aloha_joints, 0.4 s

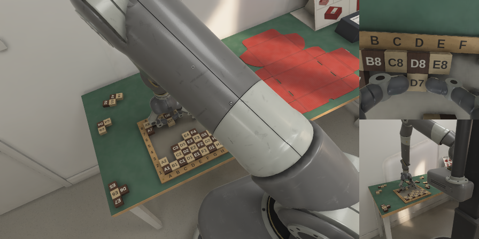R joints -36 52 -23 108 33 31 60, 554 141 25, 3 -1 -100, 9 -100 1, 21, tips 0 -26 159, 30 94 176, 0 19 161, -30 96 176. Torso joints 818. Base. Camera 43 188 775, 55 -9 -83, -33 -94 -12
[-0.624, 0.909, -0.407, 1.888, 0.585, 0.540, 1.054, 0.14, 0.000, -0.026, 0.159, 0.030, 0.094, 0.176, 0.000, 0.019, 0.161, -0.030, 0.096, 0.176, 0.818, 0.000, 0.000, 0.000]

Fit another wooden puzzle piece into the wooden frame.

[-0.625, 0.899, -0.409, 1.894, 0.583, 0.542, 1.052, 0.18, 0.000, -0.029, 0.159, 0.030, 0.094, 0.176, 0.000, 0.022, 0.161, -0.030, 0.095, 0.176, 0.818, 0.000, 0.000, 0.000]
